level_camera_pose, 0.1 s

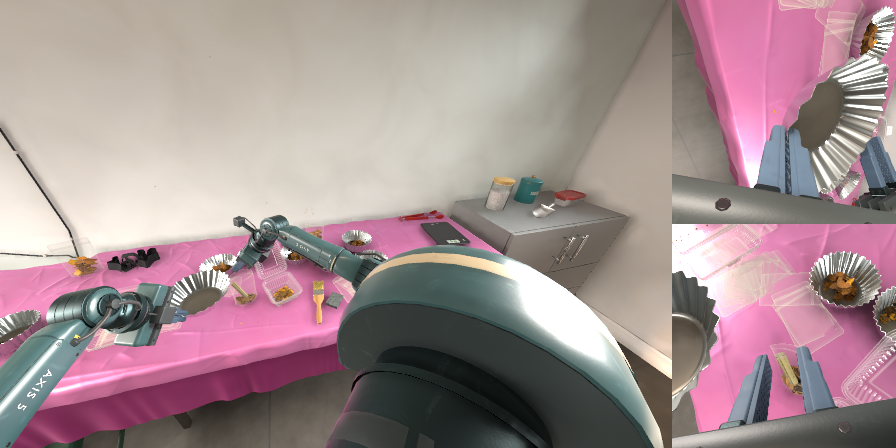R -308 459 555, -68 72 13, 10 -8 99, 25. L -371 452 357, 5 81 58, 8 -59 81, 2. Camera 634, 0 49 87, 100 0 0
R423615389432572513510492599025 L407613339505581558508441581002

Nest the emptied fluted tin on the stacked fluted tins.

R426609384433574511490477597025 L407613339505581558508441581000
